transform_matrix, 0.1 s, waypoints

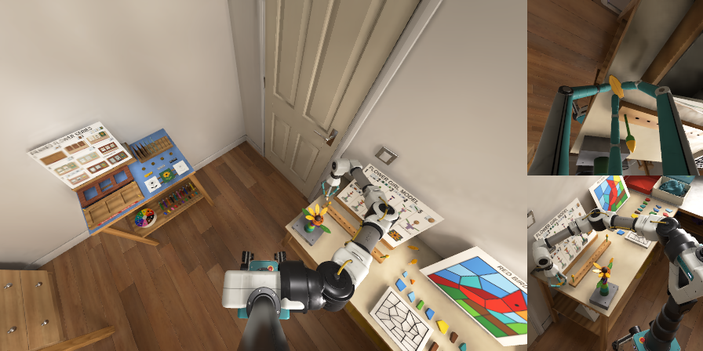R 541 -429 26, -21 1 -98, -79 -59 16, 20, tips 0 -15 198, 17 10 200, -12 7 199. Base. Camera 52 -11 1156, 49 1 -87, 2 -100 -1
matrix: 0.575 -0.791 -0.208 0.541 -0.807 -0.590 0.010 -0.429 -0.131 0.162 -0.978 0.026; gripper: 0.020; thumb: 0.000 -0.015 0.198; index: 0.017 0.010 0.200; middle: -0.012 0.007 0.199
base: 0.000 0.000 0.000

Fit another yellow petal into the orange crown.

matrix: 0.737 -0.647 -0.198 0.497 -0.664 -0.747 -0.027 -0.344 -0.130 0.151 -0.980 0.035; gripper: 0.005; thumb: 0.000 -0.010 0.198; index: 0.008 0.001 0.196; middle: -0.009 0.009 0.198
